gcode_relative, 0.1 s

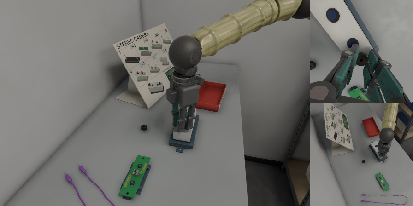R 779 -62 87, 0 0 -100, -77 64 0, 20. Camera 609 433 498, 40 -74 -54, -89 -45 -5

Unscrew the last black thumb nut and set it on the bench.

G91 G1 X0.0 Y0.0 Z0.0 A0.0 B0.0 C0.0 S15.9
